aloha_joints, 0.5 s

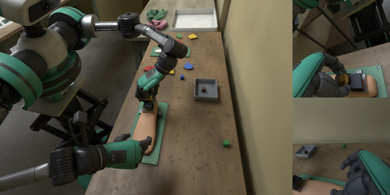R joints -2 76 13 116 -74 44 -150, 489 -251 144, 1 77 -64, 100 -1 0, 33, tips 15 14 124, 15 79 126, 6 44 74, -10 40 66, -21 40 59. L joints 98 8 -86 59 126 -100 -99, 475 -43 113, -1 -4 -100, 90 44 -3, 25, tips 18 -28 124, 24 -67 125, 7 -67 126, -10 -42 56, -22 -42 51. Torso joints 221. Base. Camera 625 -513 595, -23 68 -70, 97 22 -11
[1.715, 0.138, -1.495, 1.026, 2.194, -1.737, -1.729, 0.26, 0.018, -0.028, 0.124, 0.024, -0.067, 0.125, 0.007, -0.067, 0.126, -0.010, -0.042, 0.056, -0.022, -0.042, 0.051, -0.034, 1.327, 0.227, 2.028, -1.283, 0.769, -2.610, 0.34, 0.015, 0.014, 0.124, 0.015, 0.079, 0.126, 0.006, 0.044, 0.074, -0.010, 0.040, 0.066, -0.021, 0.040, 0.059, 0.221, 0.000, 0.000, 0.000]

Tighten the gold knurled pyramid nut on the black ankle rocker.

[1.786, 0.507, -1.587, 1.594, 2.030, -1.049, -0.686, 0.41, 0.016, -0.019, 0.124, 0.023, -0.076, 0.126, 0.007, -0.075, 0.125, -0.010, -0.042, 0.059, -0.021, -0.041, 0.052, -0.037, 1.326, 0.228, 2.026, -1.280, 0.768, -2.615, 0.34, 0.015, 0.013, 0.124, 0.015, 0.079, 0.126, 0.006, 0.044, 0.074, -0.010, 0.040, 0.065, -0.021, 0.040, 0.059, 0.222, 0.000, 0.000, -0.001]
